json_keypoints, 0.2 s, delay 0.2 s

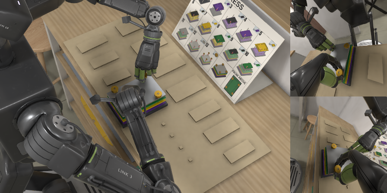R 332 -47 91, -1 0 -100, 56 83 0, 19, tips 14 30 124, 24 63 125, 6 64 125, -10 42 57, -22 42 52. L 452 53 93, 1 0 -100, 75 66 0, 18, tips 16 -31 124, 23 -63 125, 6 -64 125, -10 -41 57, -22 -41 52. Base. Camera 3 -709 1191, 30 50 -81, 85 -52 0
{"right": {"points": [332.5, -47.5, 210.8, 321.0, -63.3, 90.9, 342.6, -31.2, 90.8], "thumb": [14.3, 29.9, 124.0], "index": [23.7, 63.5, 125.2], "middle": [6.2, 63.8, 124.7], "ring": [-9.8, 41.9, 56.9], "little": [-21.9, 41.5, 51.8]}, "left": {"points": [450.9, 53.6, 212.5, 466.1, 65.9, 92.6, 437.4, 40.7, 92.4], "thumb": [16.2, -30.7, 124.2], "index": [23.3, -63.4, 124.6], "middle": [5.9, -64.4, 125.1], "ring": [-9.7, -41.0, 57.2], "little": [-21.6, -41.1, 51.5]}, "base": [0.0, 0.0, 0.000]}

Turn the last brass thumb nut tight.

{"right": {"points": [332.1, -47.9, 211.1, 320.9, -50.1, 91.1, 343.8, -43.9, 91.2], "thumb": [17.5, 45.1, 120.1], "index": [22.2, 55.7, 123.4], "middle": [5.5, 57.0, 122.9], "ring": [-9.9, 42.4, 56.0], "little": [-21.5, 41.4, 51.7]}, "left": {"points": [449.9, 49.5, 213.3, 462.4, 49.9, 93.4, 438.9, 49.7, 93.2], "thumb": [15.2, -46.0, 119.2], "index": [22.5, -58.6, 123.1], "middle": [6.1, -58.0, 122.9], "ring": [-10.2, -43.6, 55.6], "little": [-21.5, -41.8, 51.0]}, "base": [0.0, -0.1, 0.000]}
